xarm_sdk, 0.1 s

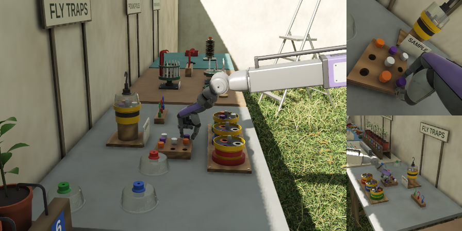R 819 -170 50, 0 0 -100, 94 -34 0, 10, tips 15 27 122, 15 68 123, 6 36 87, -9 31 78, -18 32 70. Base. Camera 822 1071 521, 4 -95 -30, -100 -4 0
arm.set_servo_cartesian([818.5, -170.4, 49.7, -179.8, 0.0, 70.1])
arm.set_gripper_position(94)
arm.move_thumb(14.7, 26.9, 122.3)
arm.move_index(15.1, 68.1, 122.9)
arm.move_middle(5.8, 36.2, 86.8)
arm.move_ring(-8.5, 31.3, 78.3)
arm.move_little(-18.4, 32.0, 70.3)
base.move(0.0, 0.0, 0.0)

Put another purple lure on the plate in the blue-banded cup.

arm.set_servo_cartesian([818.6, -170.4, 49.8, -179.8, 0.0, 70.1])
arm.set_gripper_position(36)
arm.move_thumb(14.7, 31.9, 122.3)
arm.move_index(15.1, 63.2, 122.9)
arm.move_middle(5.7, 36.2, 87.0)
arm.move_ring(-9.2, 31.4, 77.1)
arm.move_little(-18.1, 32.0, 71.1)
base.move(0.0, -0.2, 0.0)
